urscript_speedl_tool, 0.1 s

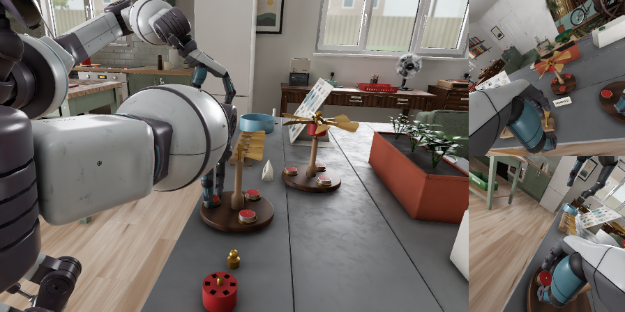R -46 360 698, 0 100 0, 12 0 99, 36, tips 21 28 153, 34 86 154, 9 85 154. L -63 172 949, 0 100 0, -98 0 -20, 52, tips 21 -21 153, 34 -94 155, 9 -94 155. Base. Camera 406, 1 34 94, 100 -3 0

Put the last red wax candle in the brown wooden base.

speedl(in_tool([0.010, -0.020, -0.116, 0.00, 0.00, 0.00]), a=5) # right
rq_move(131) # right
set_thumb([-0.001, -0.029, 0.002]) # right
set_index([0.000, 0.035, 0.000]) # right
set_middle([0.000, 0.032, 0.001]) # right
speedl(in_tool([0.000, 0.000, 0.000, 0.00, 0.00, 0.00]), a=5) # left
rq_move(143) # left
set_thumb([0.000, 0.000, 0.000]) # left
set_index([0.000, 0.000, 0.000]) # left
set_middle([0.000, 0.000, 0.000]) # left
set_base([0.000, 0.000, 0.00])
